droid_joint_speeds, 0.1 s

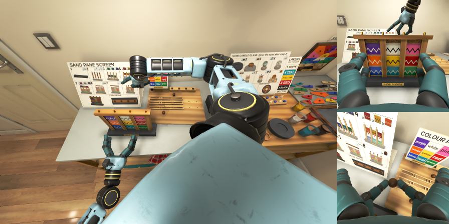R joints 61 62 -67 110 -138 81 -16, 561 -329 219, 53 -27 -81, -45 -89 0, 112, tips 18 -92 115, 19 92 115, -19 16 130, -19 -16 130. L joints 20 37 -80 106 77 32 42, 398 -54 149, 65 -75 9, -75 -66 0, 110, tips 19 63 131, 19 -63 131, -19 -63 131, -19 63 131. Torso joints 770. Base. Head -49 55. Camera 101 -55 658, 37 -43 -82, -75 -66 0

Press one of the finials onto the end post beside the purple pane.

[0.18, -0.30, -0.05, 0.16, 0.20, -0.11, -0.55, 0.00, 0.000, 0.000, 0.000, 0.000, 0.000, 0.000, 0.000, 0.000, 0.000, 0.000, 0.000, 0.000, 0.00, 0.00, 0.00, 0.00, 0.00, 0.00, 0.00, 0.02, 0.000, 0.000, 0.000, 0.000, 0.000, 0.000, 0.000, 0.000, 0.000, 0.000, 0.000, 0.000, 0.000, 0.000, 0.000, 0.00, 0.00, 0.00]
